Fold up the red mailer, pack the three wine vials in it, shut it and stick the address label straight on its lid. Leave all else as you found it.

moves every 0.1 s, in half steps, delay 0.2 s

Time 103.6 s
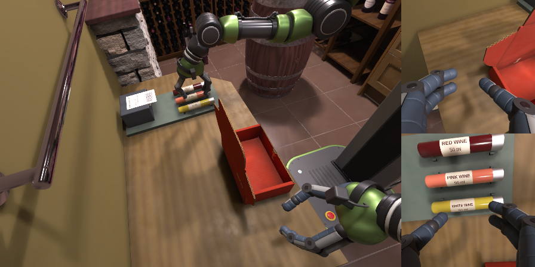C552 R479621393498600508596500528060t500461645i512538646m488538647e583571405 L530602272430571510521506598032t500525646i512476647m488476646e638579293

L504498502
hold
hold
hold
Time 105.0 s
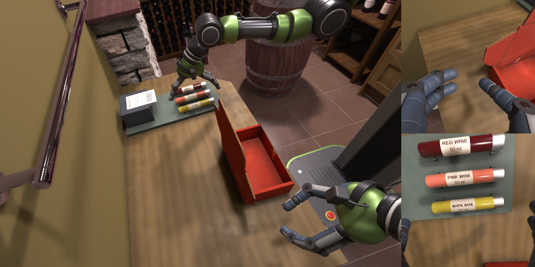C552 R478622393498600508596500528126t500405632i512595634m488595634e583571405 L530602272430571510521506598032t500525646i512476647m488476646e638579293

R502524500t500504502i500495503m500496502
R502546500t500511508i500494504m500488507
R502560500i500494503
R502560500t500505503i500494503m500495502
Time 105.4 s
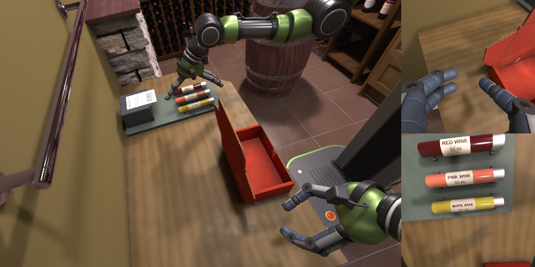C552 R478622393498600508596500528126t500398628i512600630m488601630e583571405 L530602272430571510521506598032t500525646i512476647m488476646e638579293

R502556500t500502501i500495503m500498501
R502552500t500501501
R502536500t500501501
hold
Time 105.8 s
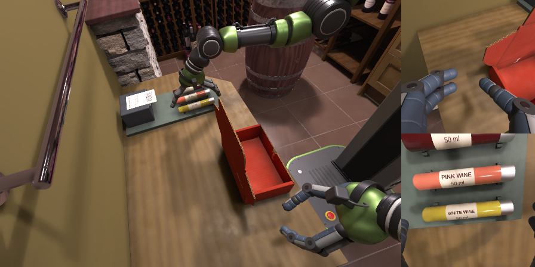C552 R478632393498600508596500528126t500407634i512592635m488591635e582571405 L530602272430571510521506598032t500525646i512476647m488476646e638579293

hold
hold
hold
Rt500506504i500496503m500496503
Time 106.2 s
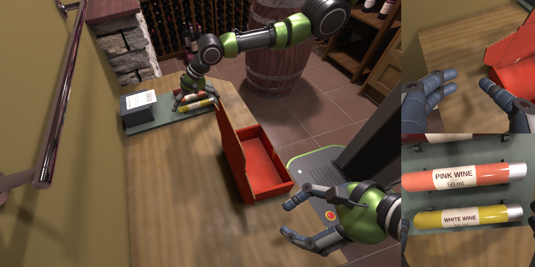C552 R478636393498600508596500528126t500408635i512590636m488591635e582570405 L530602272430571510521506598032t500525646i512476647m488476646e638579293

Rt500514509i500488508m500488508
Ri500488508m500488508
Rt500505503i500489507m500489507
R502500500500498500500t500501500i500501499m500501499
Rt500505502i500498500m500499500
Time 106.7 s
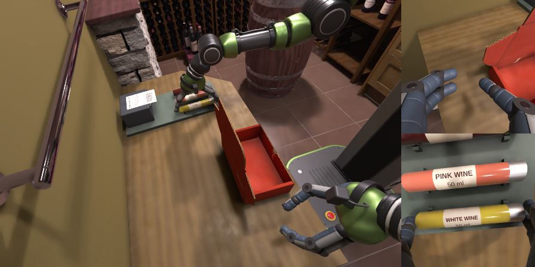C552 R478636393498600508596500528126t500417641i512583641m488583641e582570405 L530602272430571510521506598032t500525646i512476647m488476646e638579293

Rt500511505i500495501m500496501
R502500502t500510504
Rt500510504i500492503m500493503
Ri500492504
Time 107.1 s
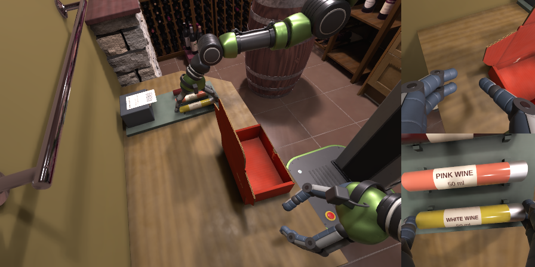C552 R478636393498600508596500528126t500418641i512583641m488583641e582570405 L530602272430571510521506598032t500525646i512476647m488476646e638579293

hold
hold
R504468500
R508440499502496502500
R531422491505478508500
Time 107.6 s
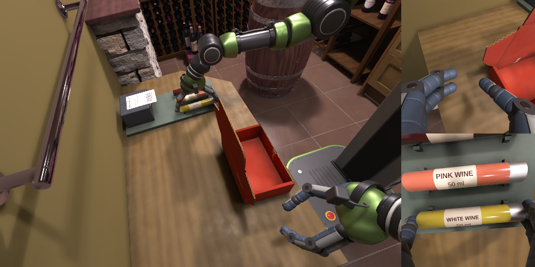C552 R478636393498600508596500529126t500419641i512583641m488583641e582570405 L530602272430571510521506598032t500525646i512476647m488476646e638579293

R563426484507458511500
R592444475510442515500
R606458471510430519500
R611470467510424521500
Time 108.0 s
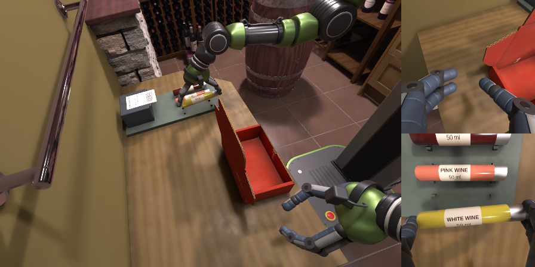C552 R483626391493599510591503541126t500419642i512583641m488583641e588573405 L530602273430571510521506598032t500525646i512476647m488476646e638579293

R609476461512422521500
R601482450512422521500
R592486436512422521500
R578490420510422521500
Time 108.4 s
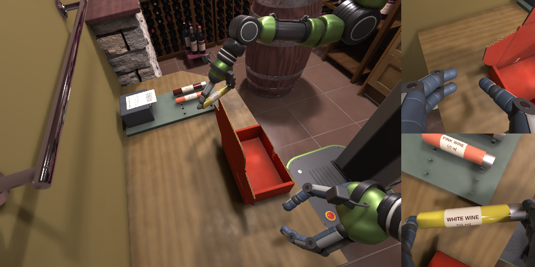C552 R500621386477597511567508574126t500419642i512583641m488583641e607579407 L530602272430571510521506598032t500525646i512476647m488476646e638579293

R566492401510422523500
R553496384510422521500
R539500369510424521500
R528500360510428519500
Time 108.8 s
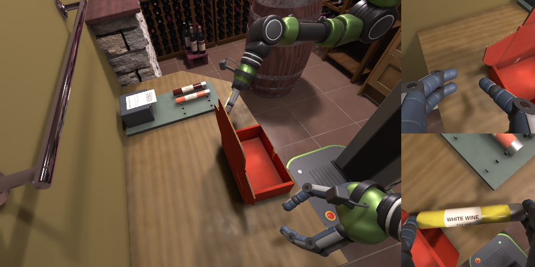C552 R512620372463593504530508595126t500419642i512583641m488583641e620581409 L530602272430571510521506598032t500525646i512476647m488476646e638579293

R522502355510434519500
R517502354508446515500
R511502352505460512500
R505500351503474506500
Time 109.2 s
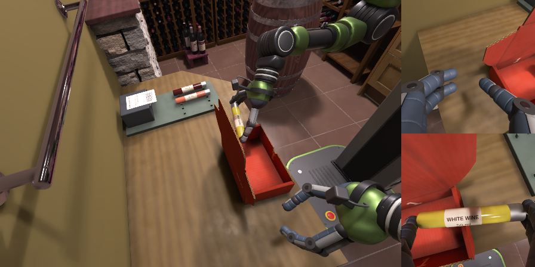C552 R515620350453588494491502600126t500419642i512583641m488583641e619581408 L530602272430571510521506598032t500525646i512476647m488476646e638579293

R502498357
R501496395
R502496441
Rt500508504i500491504m500492504
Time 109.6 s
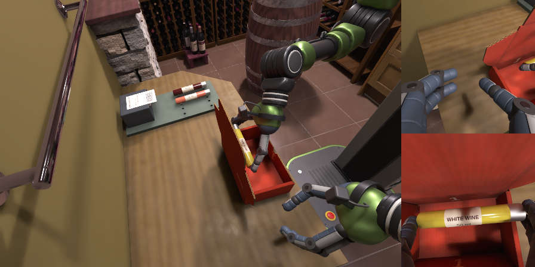C552 R516620327452587489477499597126t500419642i512583641m488583641e611580401 L530602272430571510521506598032t500525646i512476647m488476646e638579293

hold
hold
hold
R500526502
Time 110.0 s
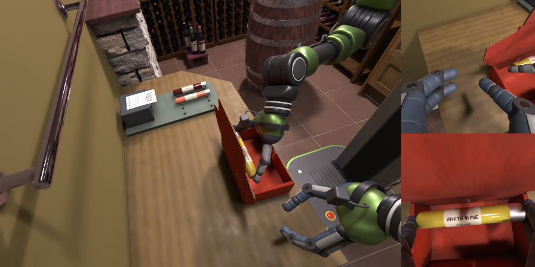C552 R516620322452587489477500597126t500419642i512582642m488582641e608579397 L530602272430571510521506598032t500525646i512476647m488476646e638579293

R500552502
R500576504
R502580504
R502572504
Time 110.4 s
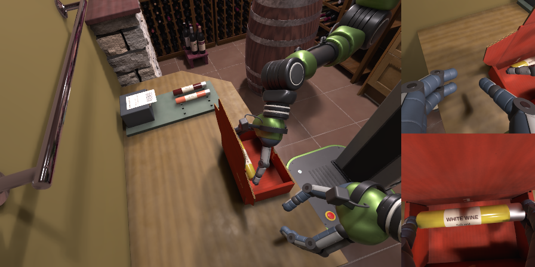C552 R516625322452587489477500597126t500418642i512582642m488582641e608579397 L530602272430571511521506598032t500525646i512476647m488476646e638579293

R502558502
R502544502
R502534502
hold
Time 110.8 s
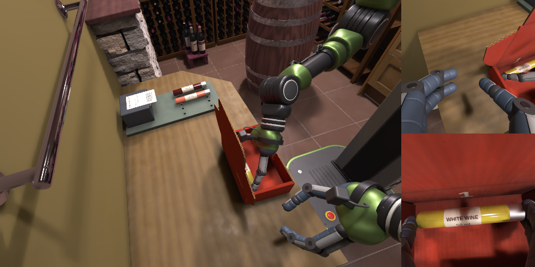C552 R516636322452587489477500597126t500418642i512582642m488582642e608579397 L530602272430571510521506598032t500525646i512476647m488476646e638579293

hold
hold
hold
hold
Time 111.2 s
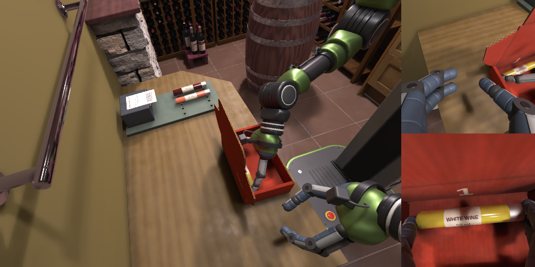C552 R516639322452587488477500597126t500418641i512582642m488582641e607578397 L530602272430571510521506598032t500525646i512476647m488476646e638579293

Rt500505502i500496502m500497501
Rt500501500i500500501m500500501
Rt500498499i500502499m500501499
R502502502t500497498i500502498m500502498
Rt500497498i500502498m500502498
hold
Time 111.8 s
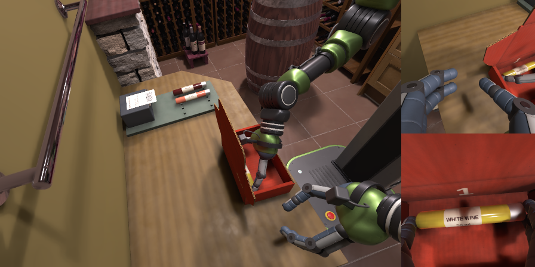C552 R516640322452587488477500597126t500417641i512584641m488584641e607578397 L530602272430571511521506598032t500525646i512476647m488476646e638579293

Rt500498499
Rt500498499
hold
Ri500501499
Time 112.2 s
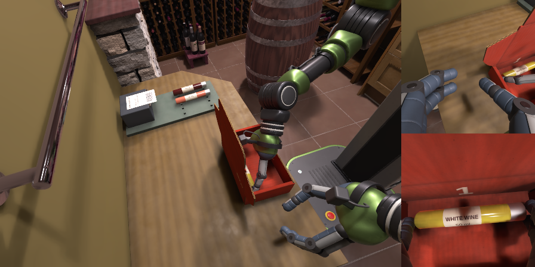C552 R516640322452587489477500597126t500414639i512586639m488586639e607579397 L530602272430571510521506598032t500525646i512476647m488476646e638579293

Rm500501499
hold
Rm500501500
hold
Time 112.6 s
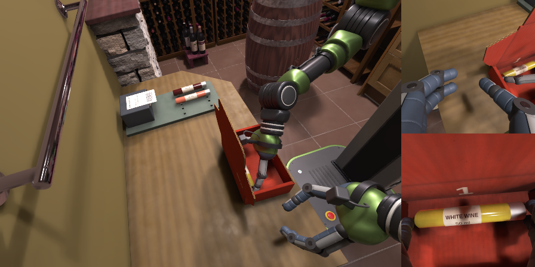C552 R516640322452587488477500597126t500413638i512586639m488586639e607578397 L530602272430571510521506598032t500525646i512476647m488476646e638579293

hold
R500472502
R500444502
R500406502
R501386512
R503400548
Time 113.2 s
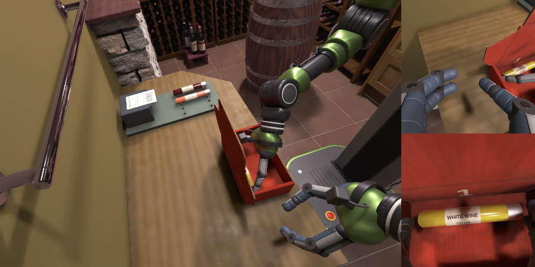C552 R516637322452587488477500597126t500413638i512586638m488587639e608579397 L530602272430571511521506598032t500525646i512476647m488476646e638579293

R505430590500502500500
R504462624500508498500
R502478640498518496500
R497488647495532492500
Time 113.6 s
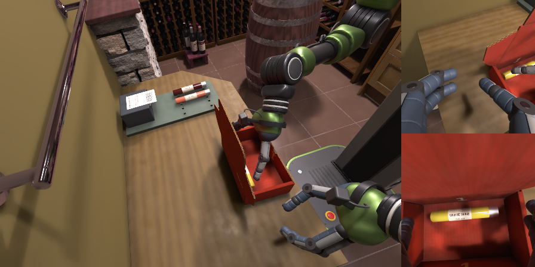C552 R516622328452587488477500597126t500413638i512586638m488587639e610579400 L530602272430571511521506598032t500525646i512476647m488476646e638579293

R491494648493548487500
R485496646490560483500
R480498645490568481500
R472500642490572481500
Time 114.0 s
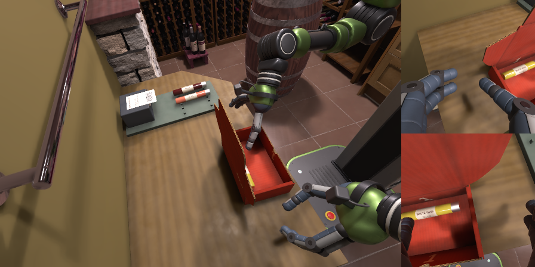C552 R516619350454588493491503600126t500413638i512587638m488587639e618581407 L530602273430571511521506598032t500525646i512476647m488476646e638579293

R462500637490576481500
R444500626490578479500
R427502616490578479500
R410502602490578479500
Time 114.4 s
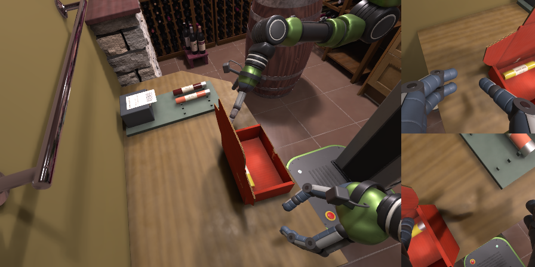C552 R512619373463593503528508595126t500413638i512587638m488587639e621581409 L530602272430571511521506598032t500525646i512476647m488476646e638579293

R397504591490578479500
R386504584490578479500
R379504579488578479500
R377504577488578481500
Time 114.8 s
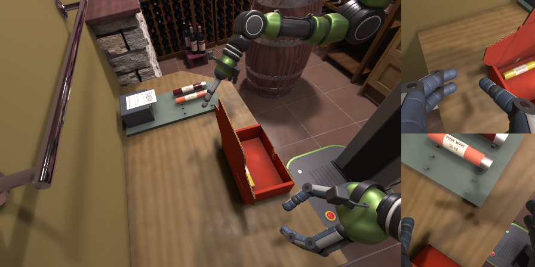C552 R499620390477597510566508575126t500413638i512587638m488587639e609580408 L530602272430571510521506598032t500525646i512476647m488476646e638579293

R383502572490572481500
R415500555493554487500
R453498531
hold
